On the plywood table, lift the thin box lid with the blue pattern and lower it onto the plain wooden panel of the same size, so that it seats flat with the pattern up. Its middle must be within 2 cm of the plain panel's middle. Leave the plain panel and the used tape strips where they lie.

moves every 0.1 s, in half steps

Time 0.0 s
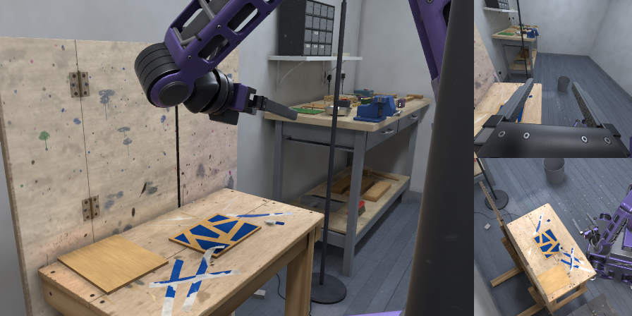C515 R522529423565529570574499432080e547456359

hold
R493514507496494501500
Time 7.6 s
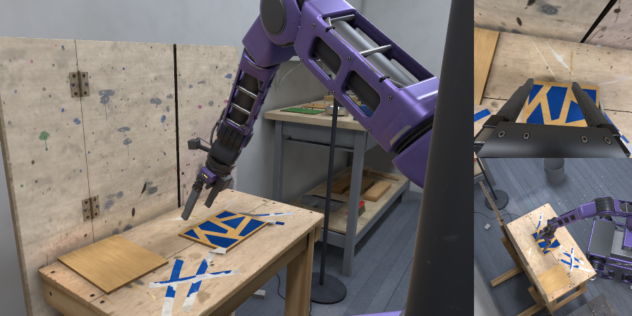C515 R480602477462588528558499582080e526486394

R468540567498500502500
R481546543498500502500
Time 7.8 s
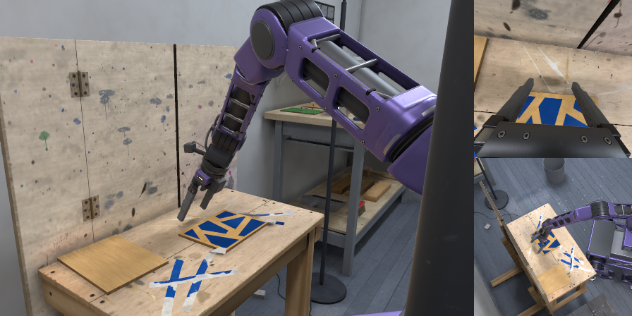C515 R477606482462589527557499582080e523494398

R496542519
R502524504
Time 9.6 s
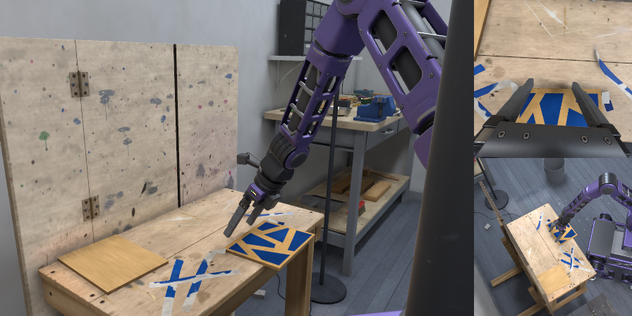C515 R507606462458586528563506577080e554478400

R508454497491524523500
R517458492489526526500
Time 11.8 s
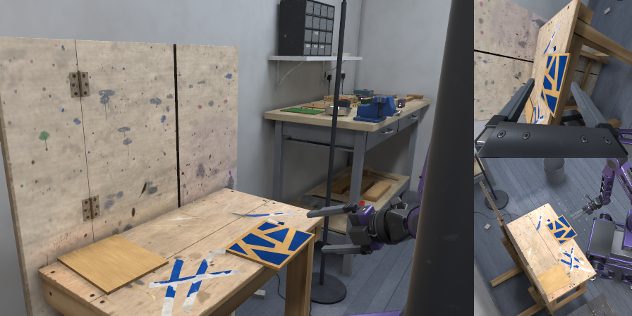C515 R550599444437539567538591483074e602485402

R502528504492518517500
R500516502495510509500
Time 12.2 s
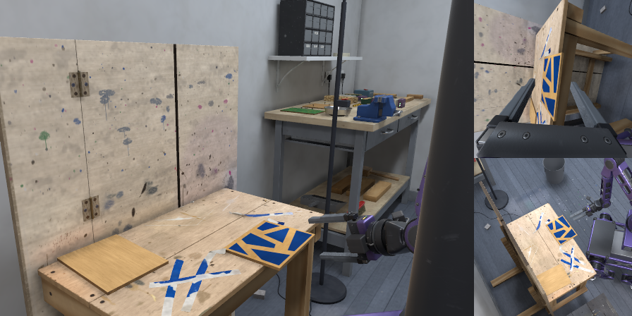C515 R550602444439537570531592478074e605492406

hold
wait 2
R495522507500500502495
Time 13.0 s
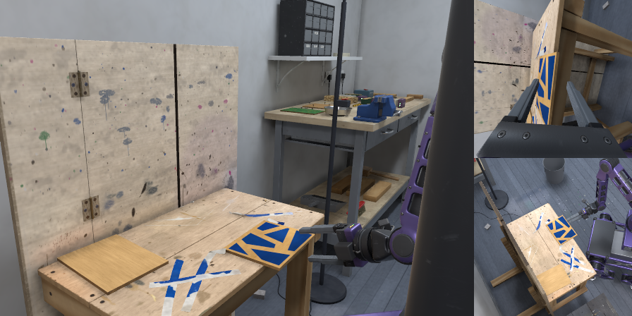C515 R544610451437537568531593479058e603500412

R460492535500498500484e473494507
R476482519
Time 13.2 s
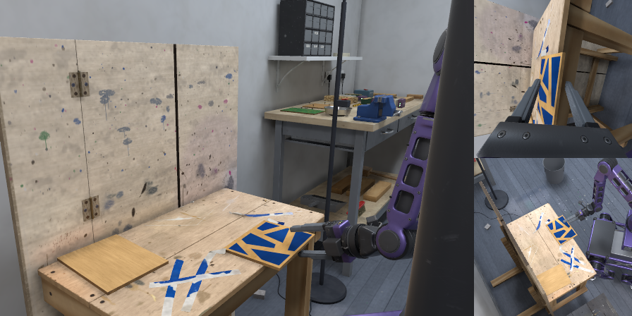C515 R540609455436537568531593479044e600500413

R497474504500500500480
R500468498
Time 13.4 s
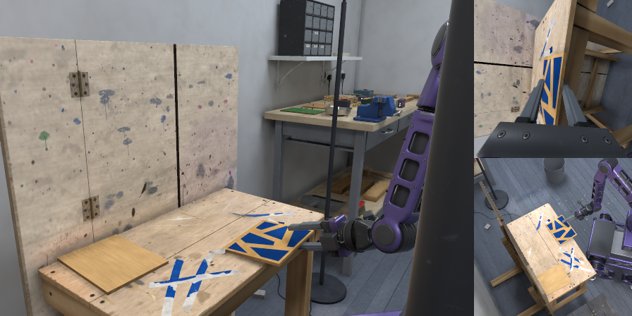C515 R539607456436537568531593479028e599497412

R498466500500500500482
R498470502
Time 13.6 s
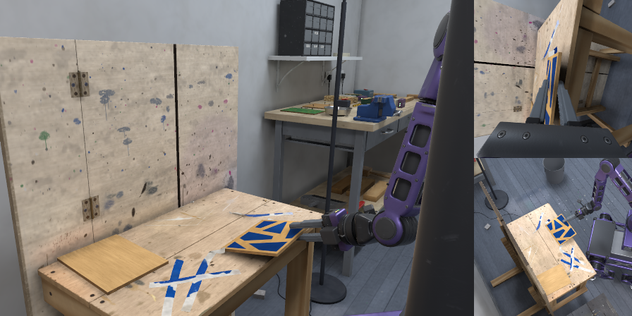C515 R539603456436537568531593479011e598493409

R498478502
R498488500
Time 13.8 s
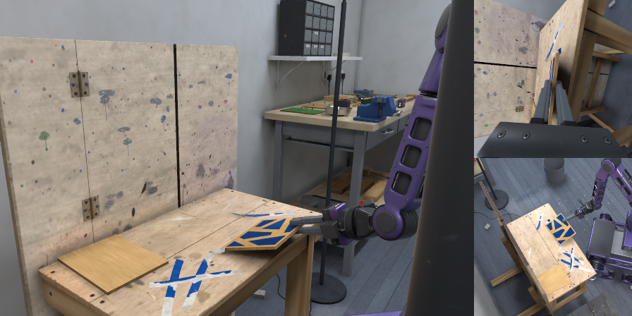C515 R539600456436537568531593479010e597491408

hold
hold
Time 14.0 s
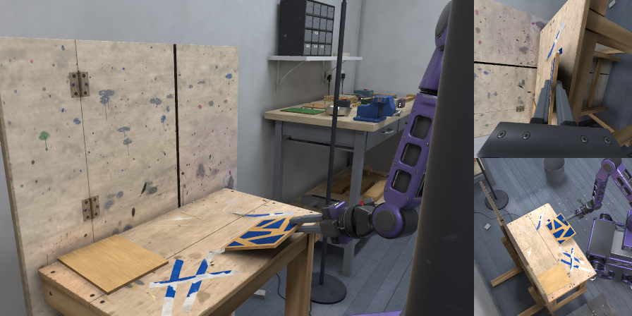C515 R539600456436537568531593479010e597490408

R500500500500500500490
hold
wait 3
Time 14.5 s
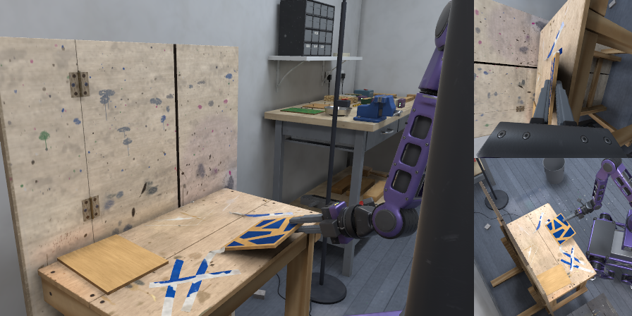C515 R539600456436537568531593479010e597490408

hold
R504500498
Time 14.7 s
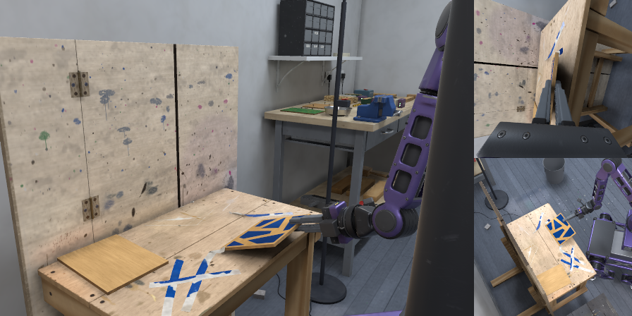C515 R539600456436536568531593479007e597490408

R517486488
R529468478
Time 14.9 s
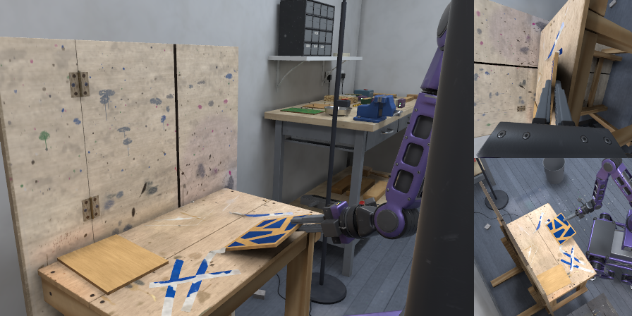C515 R540599455436537568531593479006e598489406

R517446474500496500500
R493434475500490500500
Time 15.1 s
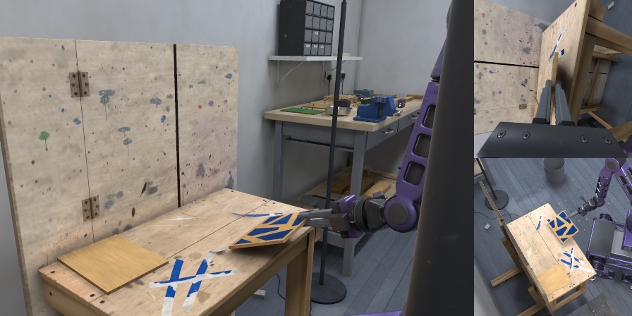C515 R543593452436537567532592479006e598483401

R469442482502478500500
R456460489500468500500
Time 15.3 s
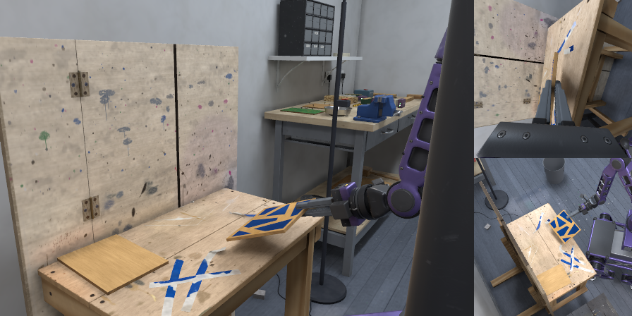C515 R540587450431537562534592482006e596477396

R445474493500464502500
R434476492500464502500
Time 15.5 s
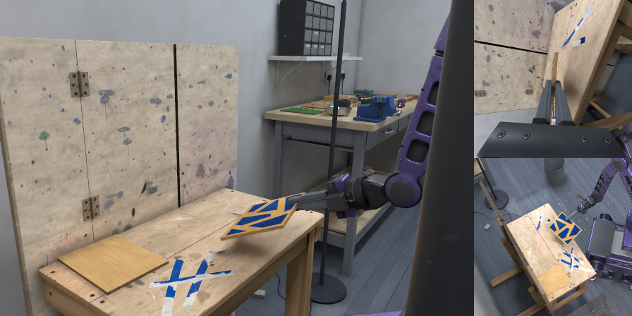C515 R534584449423537552535592486006e595475395

R425480495500464500500
R417482494500462500500
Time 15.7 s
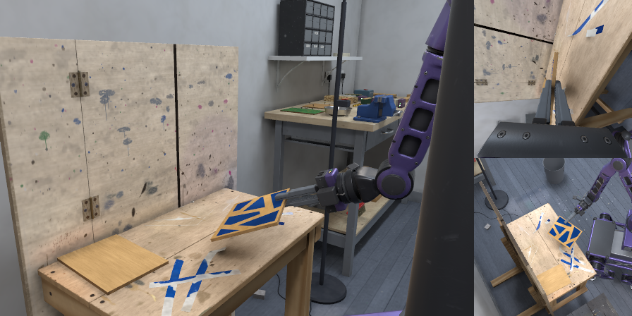C515 R528582449418537544536593490006e592475396

R408488493500462502500
R403490494500464502500
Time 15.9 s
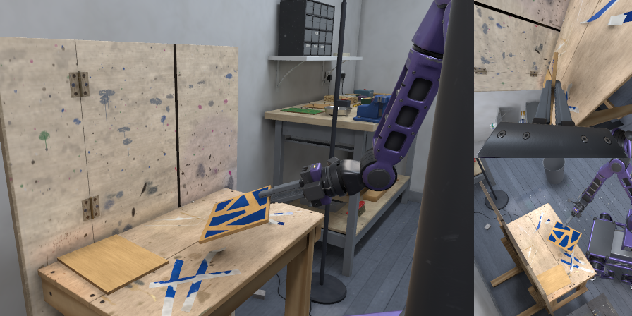C515 R516580448412537529538593497006e589476398

R397494495500464500500
R395498495500464500500
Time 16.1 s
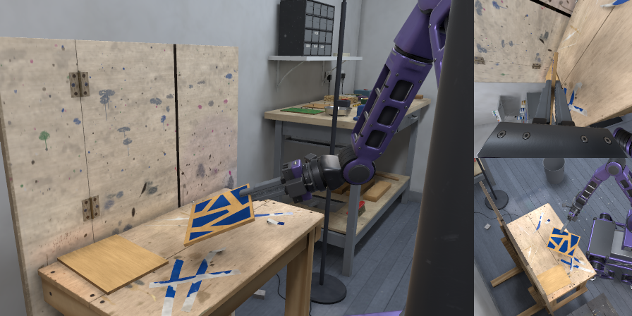C515 R505580447409537516538593502006e584478401

R392502493500466500500
R392504493500466500500
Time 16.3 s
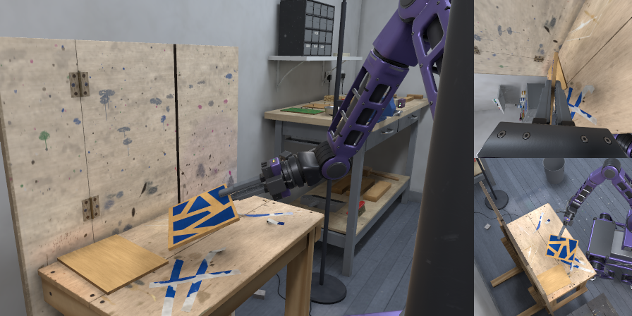C515 R494580447407537504537592507006e579481405

R394508493500466502500
R395512495500468502500
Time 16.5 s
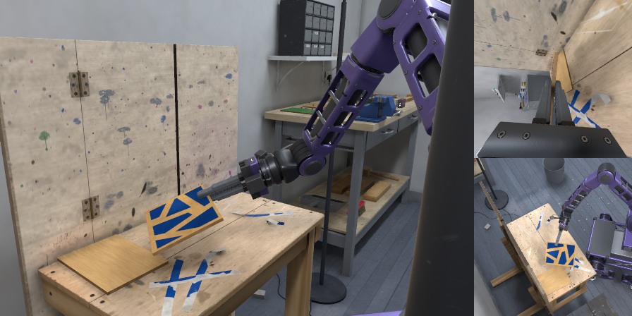C515 R482581446408537492536593512006e572486409

R396516493500468500500
R396518493500466500500
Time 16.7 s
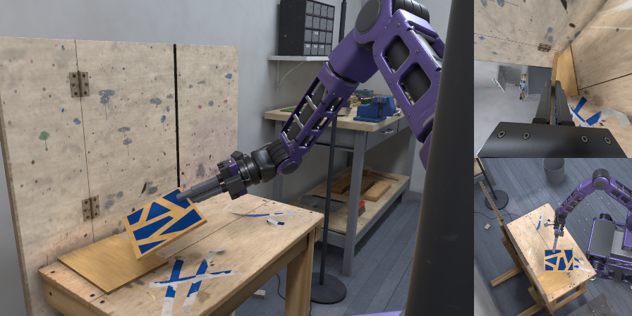C515 R471583445409537480534593516006e564492413

R402524492498466500500
R406526492500466502500
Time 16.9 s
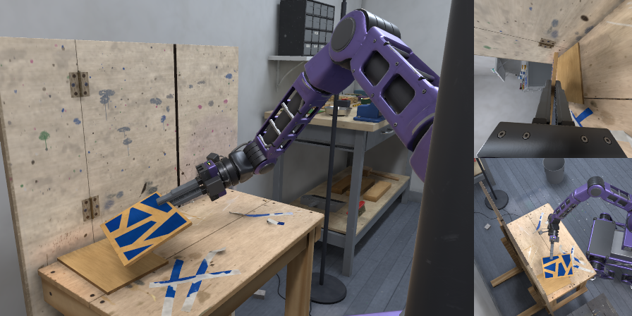C515 R460585444413537468532593520006e555499416

R416528492500464502500
R429528493500466500500
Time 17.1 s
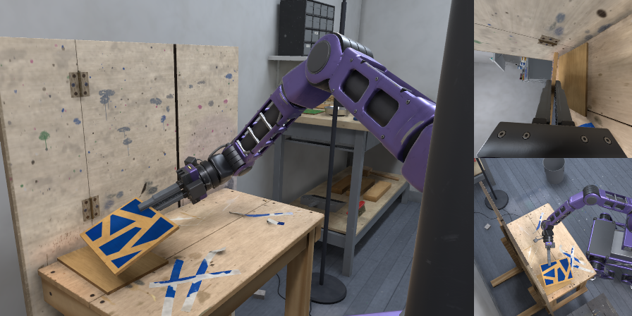C515 R453588444416537459529593524006e546509418

R447524495500472500500
R467518496500480502500
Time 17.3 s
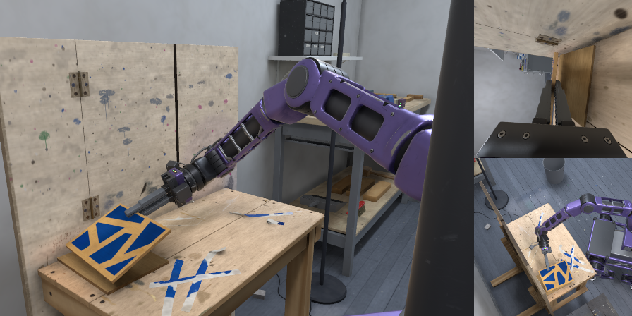C515 R445592443424537447526593528006e538518419

R486510500500490502500
hold
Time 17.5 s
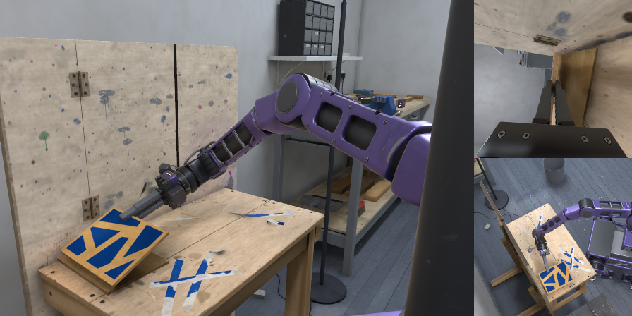C515 R443593443426537443524593529006e535523419

hold
hold
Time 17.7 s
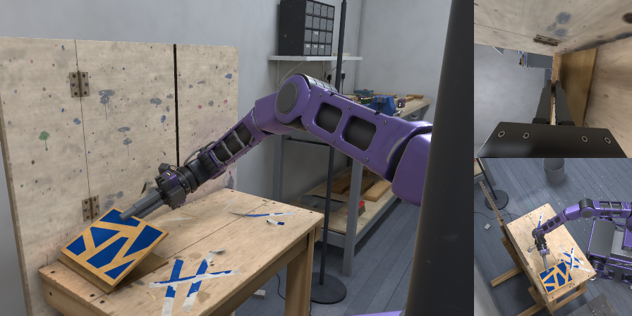C515 R443593443426537444524593529006e535523419

R500498500
hold
R497502504
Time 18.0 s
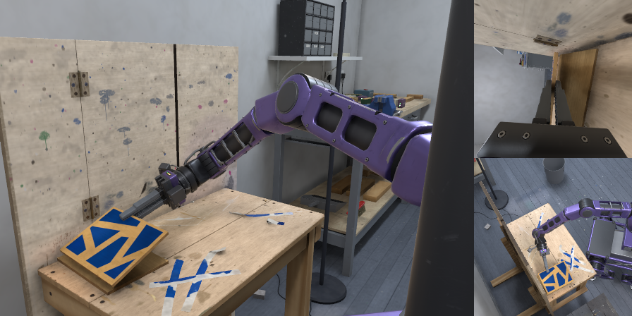C515 R443593443426537444524593529006e535523419

R491506509498498500500
R487512512
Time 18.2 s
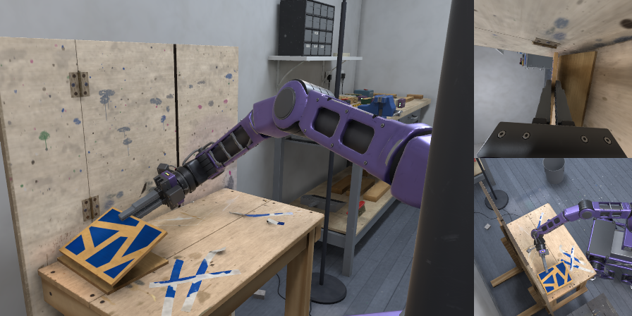C515 R442594444427536443524593529006e534526419

R489520511500500500500
R493522509
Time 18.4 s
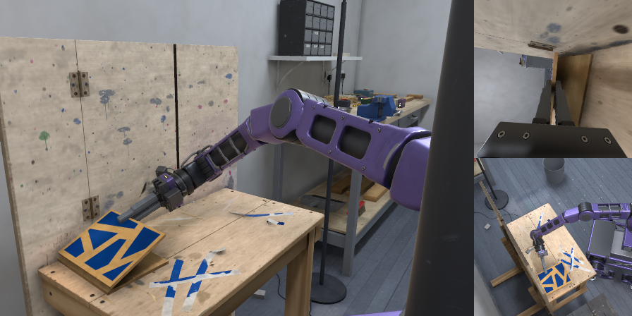C515 R441596445427537443524593529006e533530419

R497518504
R498512502500500500510
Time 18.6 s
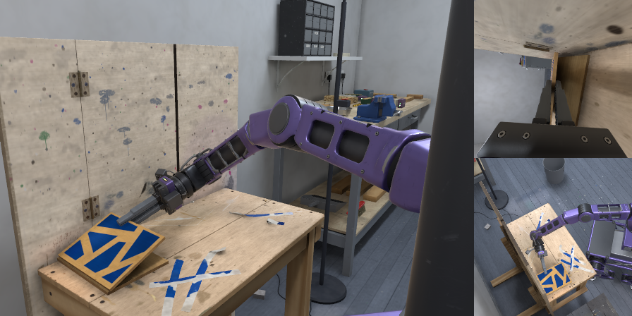C515 R440598445427536443524593528007e532532419

R500506502502500500508
hold
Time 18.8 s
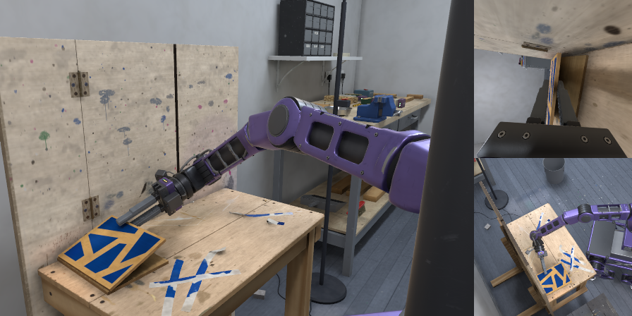C515 R440598446427537443524593529014e532533419

hold
R500500500504500498510
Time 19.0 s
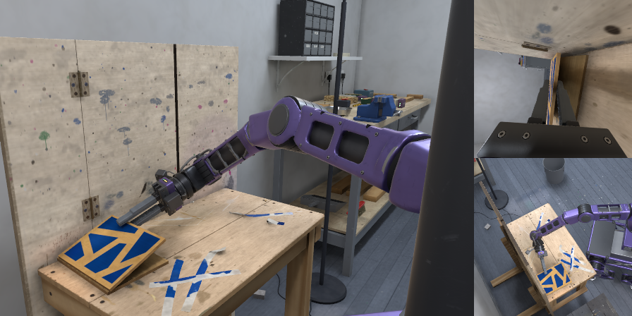C515 R440599446427537443524593529014e532533419

R500498502511500491500
R501500504516500486524
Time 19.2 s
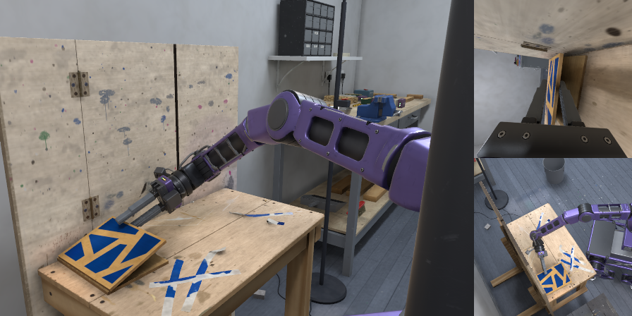C515 R440598446429543445528590534031e532530418

R502506504518500486500
R505512505517500488520
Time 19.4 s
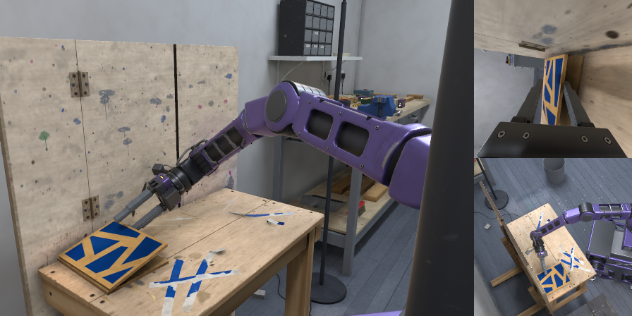C515 R441599446431550448533586540049e531526417

R505512505511500493500
R505514505503500496514
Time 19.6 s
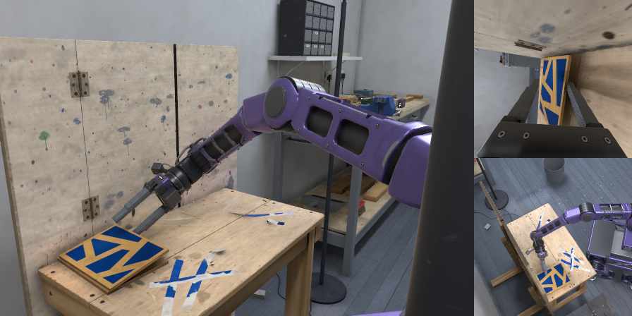C515 R441601447432553450535584542065e530524416

R504510503
R502506502500500500500
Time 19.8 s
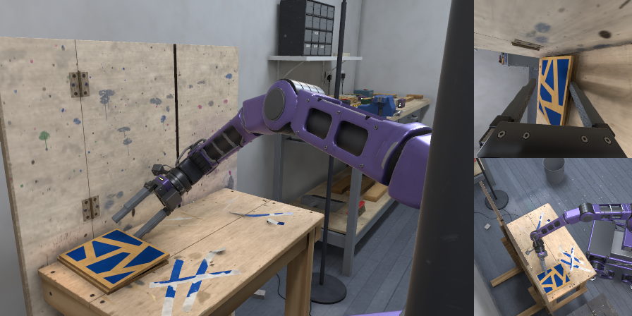C515 R442602447433554449535584542070e530525416

R502504502
hold
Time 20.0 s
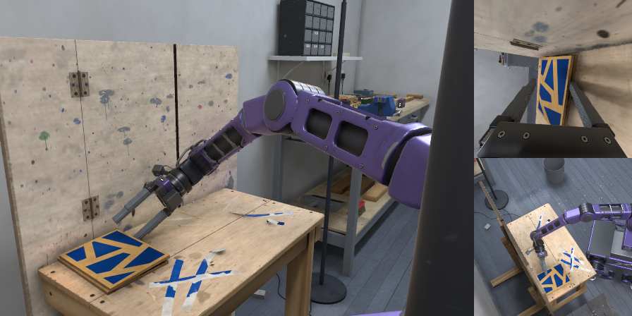C515 R442602447432554450535584542070e530525417

hold
hold
R503498506500500500508
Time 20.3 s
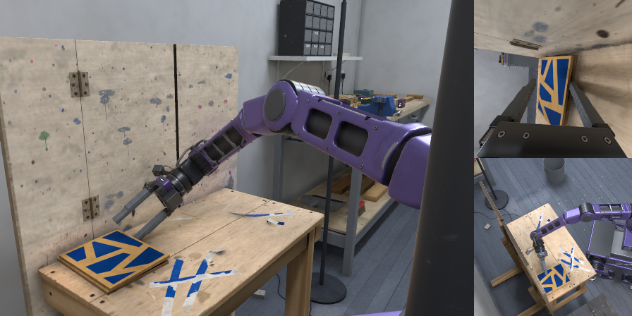C515 R442602447432554449535584542070e530525417

R509496511500500500510
R517492520
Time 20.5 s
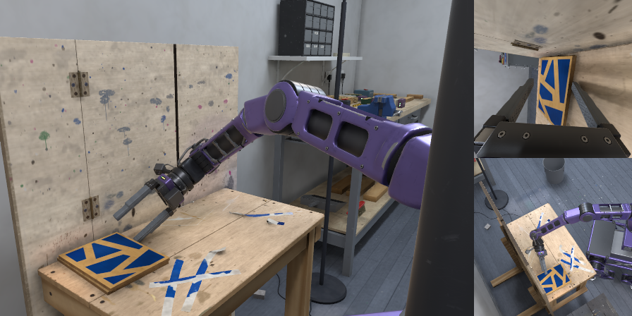C515 R443601449432554449535584542080e530525417

R524488527e517506508
R534466532506500497500e525478507
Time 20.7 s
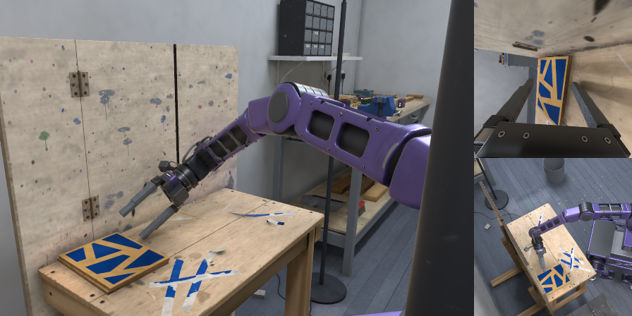C515 R446600452433554450535583543080e532526418

R545442537509500493500
R554426542511500491500
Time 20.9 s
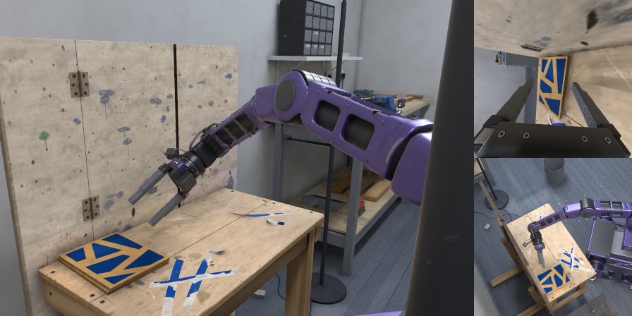C515 R451592456434558452538580546080e535521418

R556426541511500491500
R549436536509500493500
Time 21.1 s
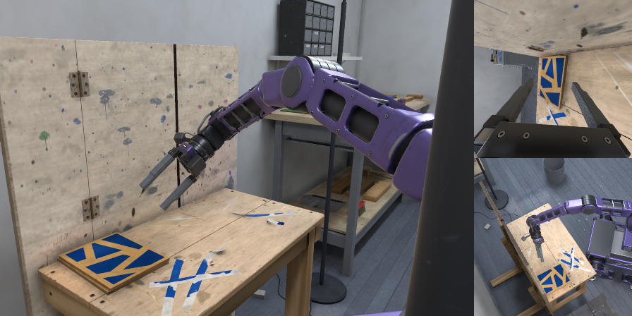C515 R456586460436561454540578548080e537515417

R536452526507500493500
R518476516
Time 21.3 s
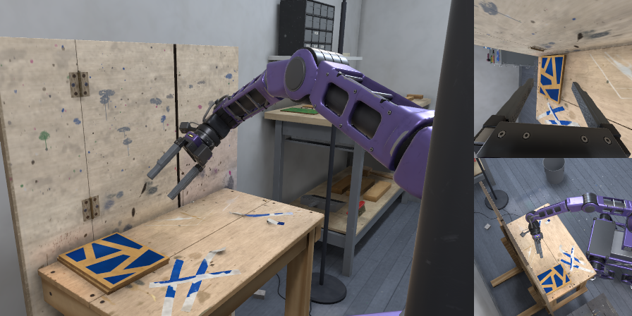C515 R461580463437565456542575551080e538511417

R506490503
hold
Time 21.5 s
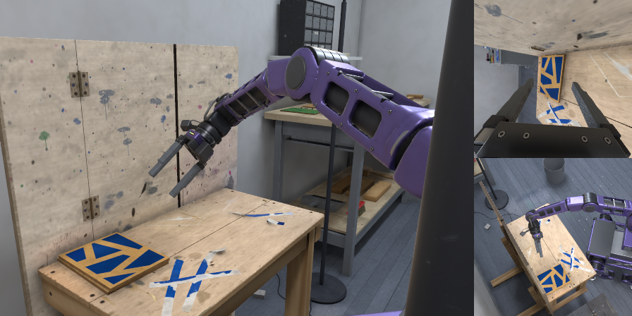C515 R461580463438565456542575551080e539511417

hold
hold
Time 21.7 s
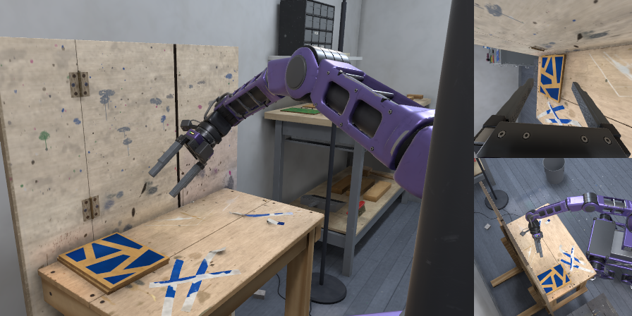C515 R461580463438565456542575551080e539511417

hold
hold
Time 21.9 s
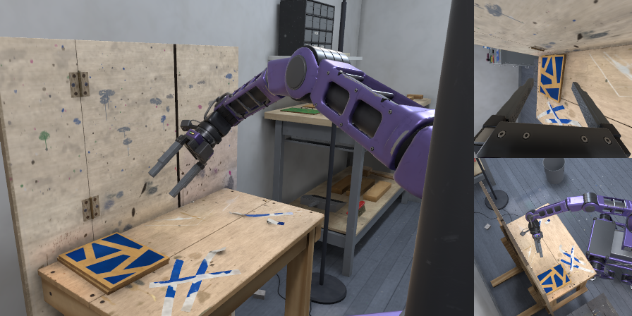C515 R461580463437565456542575551080e539511417

hold
hold
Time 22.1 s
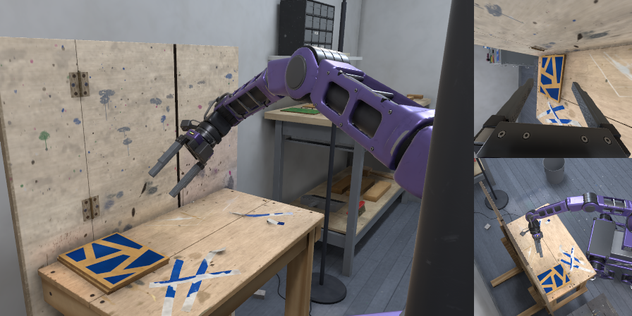C515 R461580463437565456542575551080e539511417

hold
hold
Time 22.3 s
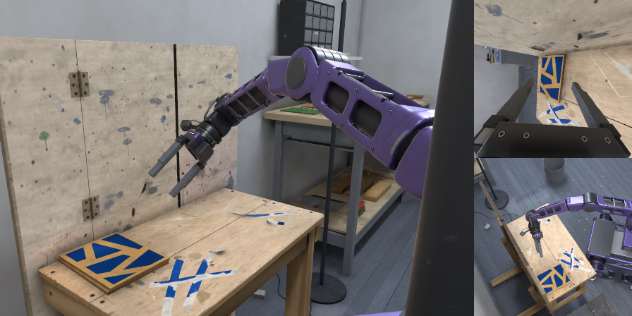C515 R461580463437565456542575551080e539511417

done
